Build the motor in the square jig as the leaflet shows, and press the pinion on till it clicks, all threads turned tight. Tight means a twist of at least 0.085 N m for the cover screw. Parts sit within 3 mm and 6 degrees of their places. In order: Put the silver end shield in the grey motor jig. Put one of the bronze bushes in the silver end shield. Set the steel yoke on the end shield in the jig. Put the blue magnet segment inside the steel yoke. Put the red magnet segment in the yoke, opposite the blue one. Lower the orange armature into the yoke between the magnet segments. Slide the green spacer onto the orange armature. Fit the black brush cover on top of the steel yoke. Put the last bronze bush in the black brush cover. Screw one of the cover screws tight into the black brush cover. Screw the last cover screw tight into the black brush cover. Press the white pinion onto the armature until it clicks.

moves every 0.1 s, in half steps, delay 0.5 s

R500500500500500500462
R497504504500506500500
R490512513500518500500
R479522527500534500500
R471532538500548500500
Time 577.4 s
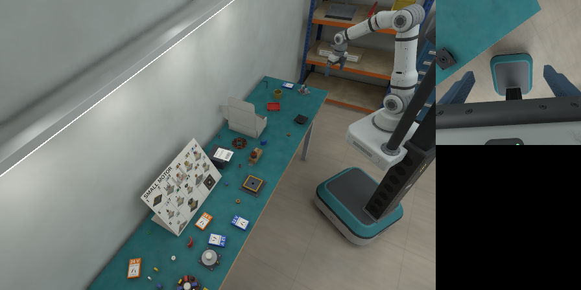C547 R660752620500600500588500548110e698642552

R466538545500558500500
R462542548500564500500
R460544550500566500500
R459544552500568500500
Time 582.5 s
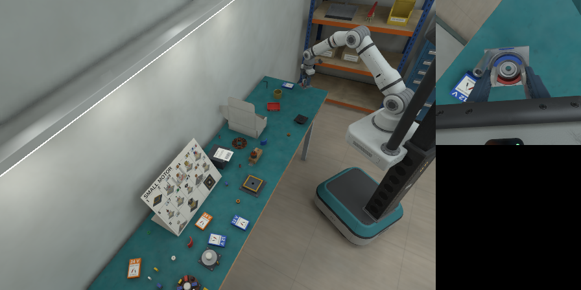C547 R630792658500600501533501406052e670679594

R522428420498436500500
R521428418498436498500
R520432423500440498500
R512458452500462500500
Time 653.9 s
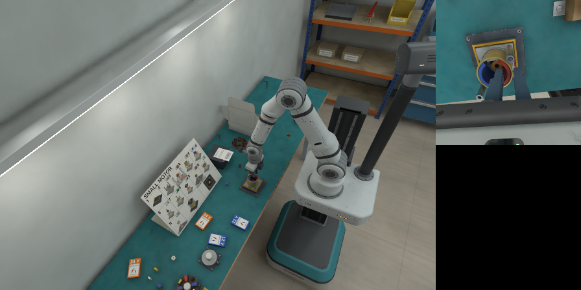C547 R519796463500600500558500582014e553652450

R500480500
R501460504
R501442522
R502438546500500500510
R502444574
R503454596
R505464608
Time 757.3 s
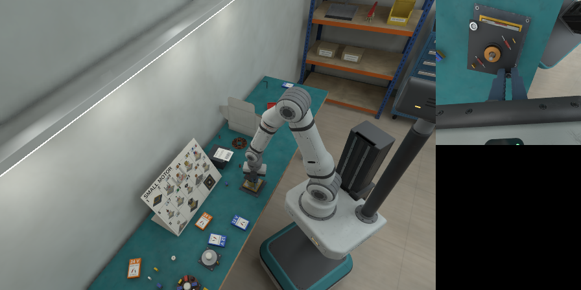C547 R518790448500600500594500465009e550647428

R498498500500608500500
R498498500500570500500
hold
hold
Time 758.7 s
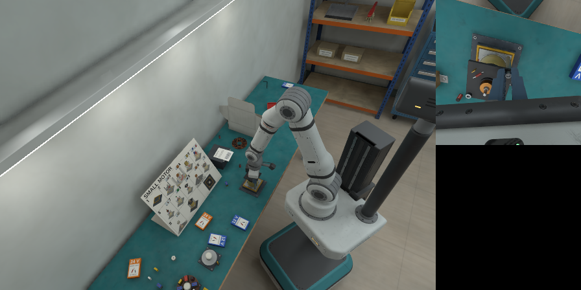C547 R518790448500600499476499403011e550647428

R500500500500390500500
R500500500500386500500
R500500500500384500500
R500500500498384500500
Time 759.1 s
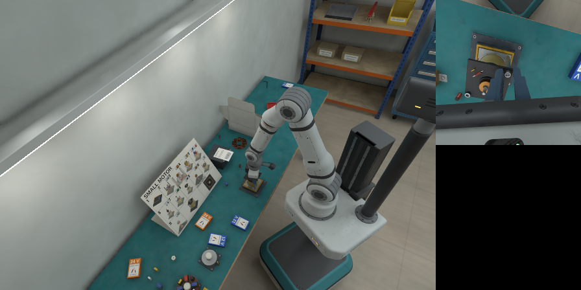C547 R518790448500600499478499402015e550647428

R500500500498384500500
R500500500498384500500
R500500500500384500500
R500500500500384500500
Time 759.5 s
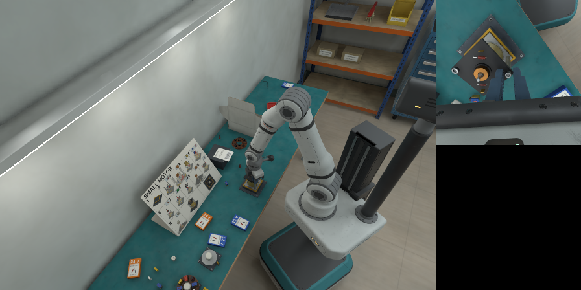C547 R518790448500600500547500411015e550647428

R500500500500384500500
R500498500498384500500
R500498500498384500500
R500500500500384500500
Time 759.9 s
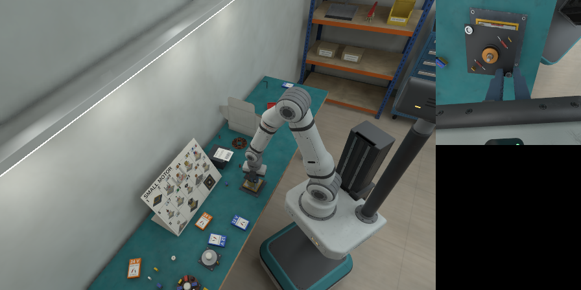C547 R518790448500600500597499475015e550647428

R500500500500384500500
R500500500500384500500
R500500500500386500500
R500500500500386500500
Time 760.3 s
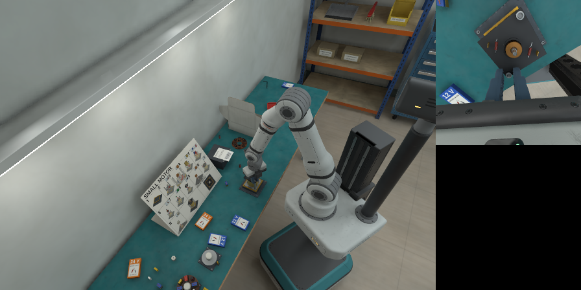C547 R518790448500600500584500554015e550647428

R500500500500384500500
R500500500498384500500
R500500500498384500500
R500500500500384500500
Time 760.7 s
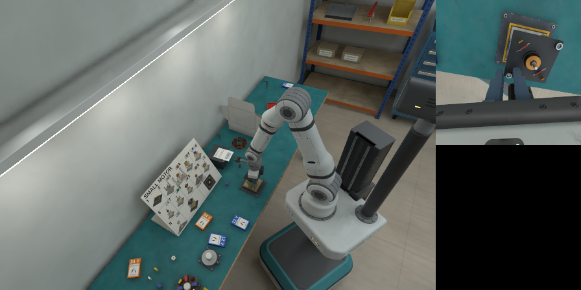C547 R518790448500600500517500599015e550647427

R500498500500384500500
R500498500500384500500
R500500500500384500500
R500500500500392500500
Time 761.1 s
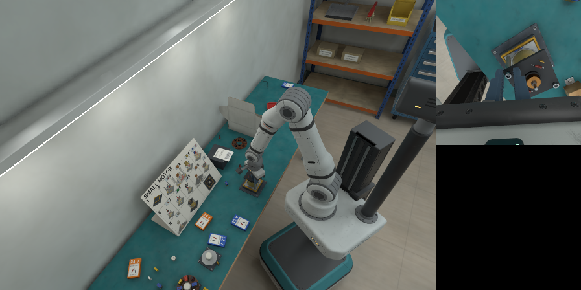C547 R518790448500600500439500579015e550647428

R500500500500430500500
hold
hold
R500500500498500500485
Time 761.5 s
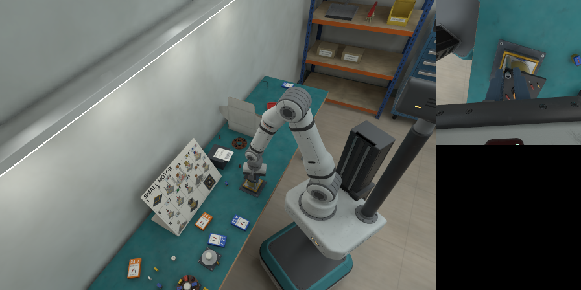C547 R518790448500600500400500509015e550646427

hold
hold
hold
hold
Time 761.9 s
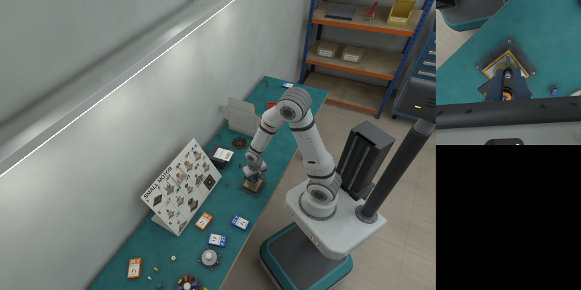C547 R518790448500600500409500458015e550646427

hold
R498500500502508500500
R498500500502546500500
R498500500500588500500
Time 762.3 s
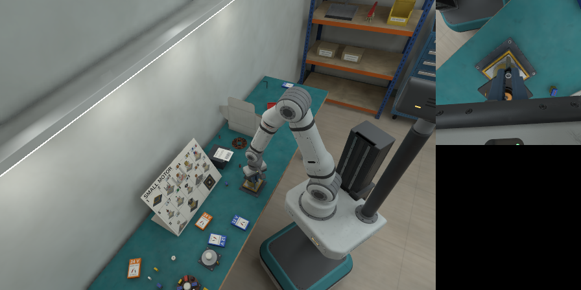C547 R518790448500600499409500458009e550647428

R500500500500612500500
R500500500502616500500
R500500500502616500500
R500500500500616500500
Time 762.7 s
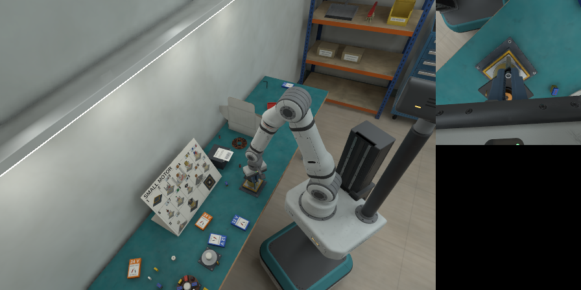C547 R518790448500600500407500463009e550647428

R500498500500616500500
R500498500500616500500
R500498500500616500500
R500498498502616500500
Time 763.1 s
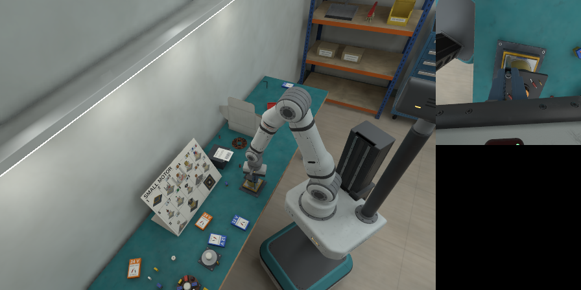C547 R518790448500600500408500538009e550647428

R500498498502616500500
R500498498500616500500
R500498500500616500500
R500498500500614500500
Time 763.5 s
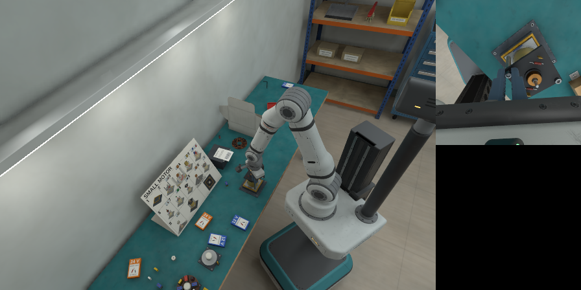C547 R518790448500600500466500594009e550647428

R500498498500614500500
R500498498500616500500
R500498498500616500500
R500498498500616500500
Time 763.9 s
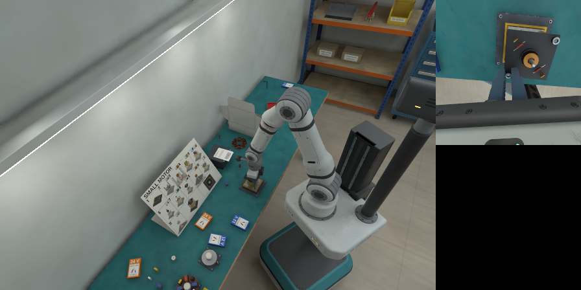C547 R518790448500600500546500589009e550647428

R500498498500616500500
R500498498500616500500
R500498498500616500500
R500498498500616500500
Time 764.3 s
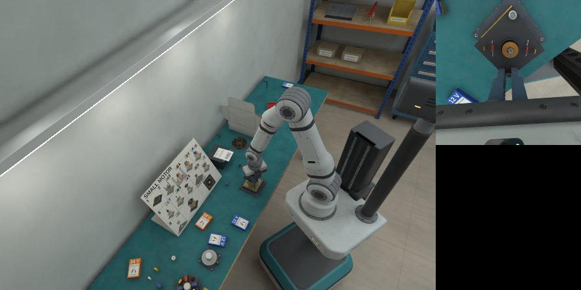C547 R518790448500600500597500526009e550647428

R500498500500616500500
R500498500500616498500
R498498498500616498500
R498498498500608500500
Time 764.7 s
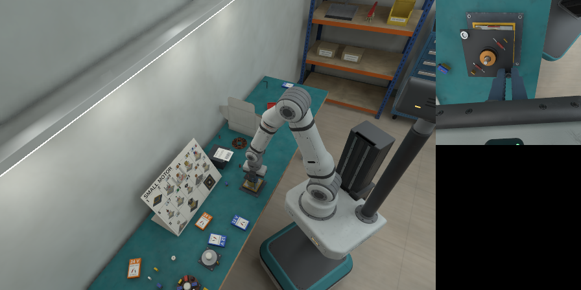C547 R518790448500600500585500447009e550647428

R498498498500570500500
hold
R498498500500504500500
hold
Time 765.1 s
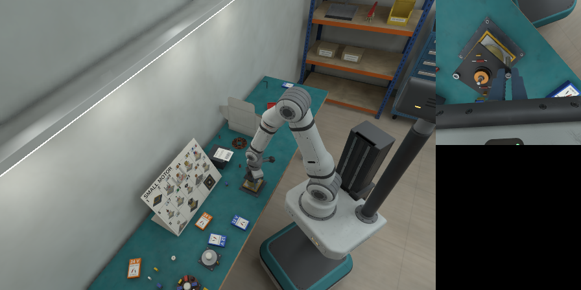C547 R518790448500600500518500402009e550647428

hold
R498498498500500502510
R498498498500500502506
R498498500500498500500
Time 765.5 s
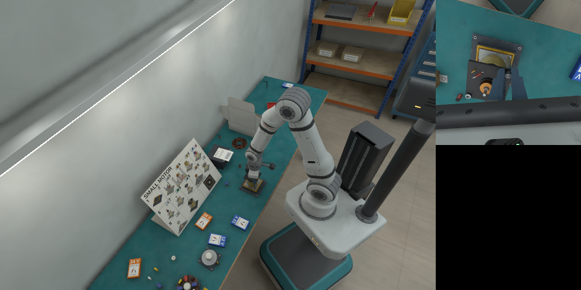C547 R518790448500600500476500403009e549647428

hold
R500500500500492500500
R502500500500454500500
R502500500500412500500
R500498500500388500500
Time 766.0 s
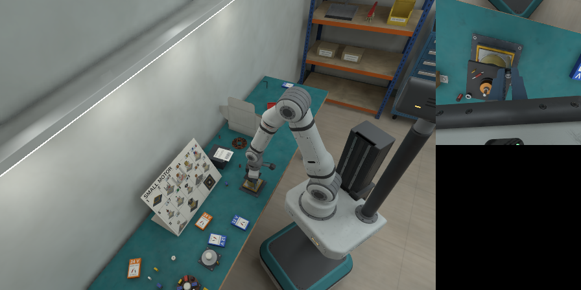C547 R518790448500600500476500403010e550647428

R500500500500384500500
R500500500498384500500
R500500500498384500500
R500498500500384500500
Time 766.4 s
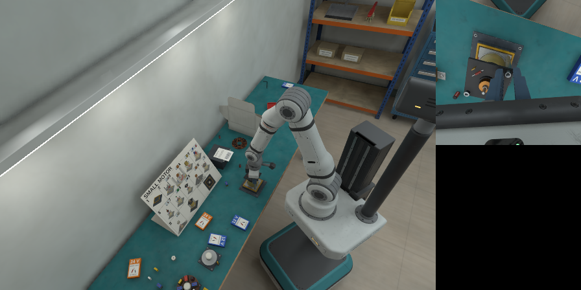C547 R518790448500600500489500401015e550647428

R500500500500384500500
R500500500498386500500
R500500500498386500500
R500500500500384500500
